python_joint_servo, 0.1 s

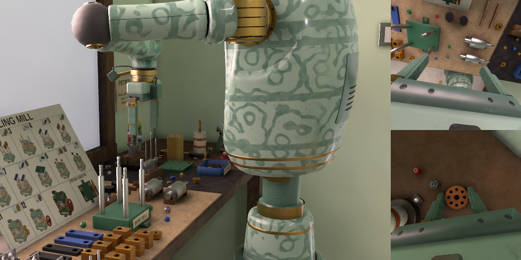R joints 4 74 -41 83 45 -34 -103, 365 -599 17, 42 -27 -87, -53 -85 0, 48. L joints 92 35 -102 124 109 -96 120, 346 118 220, 1 1 -100, 2 -100 -1, 110. Torso joints 411. Base. Camera -320 1424 491, 36 -91 -19, -93 -37 1
right.servo_j([0.065, 1.288, -0.720, 1.455, 0.783, -0.600, -1.803])
right.gripper.move(0.048)
left.servo_j([1.598, 0.617, -1.785, 2.171, 1.908, -1.681, 2.100])
left.gripper.move(0.110)
torso.move(0.411)
base.move(0.000, 0.000, 0.000)

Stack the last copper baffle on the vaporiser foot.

right.servo_j([0.060, 1.308, -0.717, 1.477, 0.792, -0.607, -1.792])
right.gripper.move(0.042)
